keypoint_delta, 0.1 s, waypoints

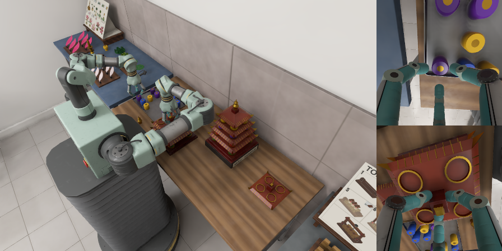R -154 971 949, 2 100 -1, -99 2 10, 25, tips 0 -23 146, 17 9 145, -18 9 145. L -407 1048 1290, 0 100 0, 96 0 -29, 41, tips 0 29 146, 25 -14 146, -25 -14 146. Base. Camera 1118, -4 73 68, 100 6 0

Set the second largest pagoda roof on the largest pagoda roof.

R500501500485499501513499498t500500501i499500500m501500500 L501518499496500501504499498t500500500i500500500m501500500 B500500500
